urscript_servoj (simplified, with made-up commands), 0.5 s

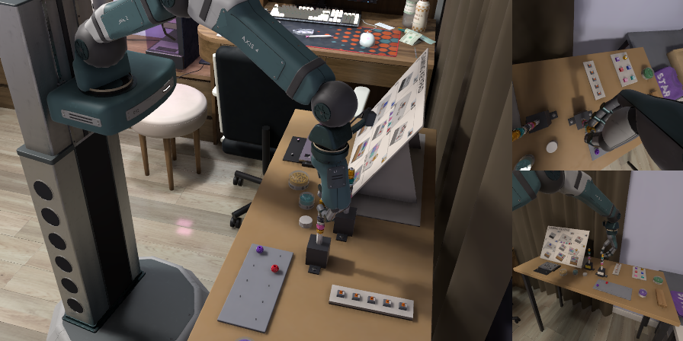R joints 15 52 63 64 36, 657 -128 167, -37 47 -80, 50 -62 -60, 11, tips 15 31 125, 24 56 126, 6 58 126. Torso joints 708. Camera 866 -935 828, -33 74 -58, 91 41 1
servoj([0.2645, 0.9089, 1.1054, 1.1231, 0.6324])
rq_move(227)
set_thumb([0.015, 0.031, 0.125])
set_index([0.024, 0.056, 0.126])
set_middle([0.006, 0.058, 0.126])
set_torso([0.708])

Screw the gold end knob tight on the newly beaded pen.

servoj([0.2706, 0.8251, 1.2607, 1.0529, 1.2642])
rq_move(255)
set_thumb([0.017, 0.050, 0.119])
set_index([0.022, 0.049, 0.122])
set_middle([0.006, 0.048, 0.121])
